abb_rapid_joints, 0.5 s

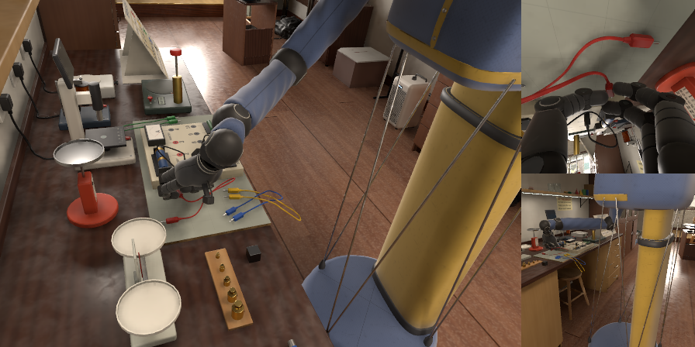R joints 27 15 -59 93 -15 -108 55, 708 -42 805, 35 -50 -80, 93 26 24, 0, tips 0 -11 158, 15 16 162, -15 1 156. Torso joints 893. Base. Camera 733 730 1431, -24 -77 -59, -97 23 9
MoveAbsJ [27.4,15.1,-59.4,93.4,-15.0,-108.4,55.3], vmax, fine, tool0;
g_MoveTo 0.0;
Set_thumb [0.0,-11.2,158.4];
Set_index [15.2,15.6,161.7];
Set_middle [-15.2,0.8,155.9];
Set_torso [892.5];
Set_base [0.0,0.0,0.0];

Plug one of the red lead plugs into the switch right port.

MoveAbsJ [27.3,14.9,-58.2,95.1,-15.1,-110.4,54.1], vmax, fine, tool0;
Set_thumb [0.0,3.5,148.9];
Set_index [15.2,-5.4,149.7];
Set_middle [-15.2,-5.2,152.9];
Set_base [-0.1,0.0,0.0];
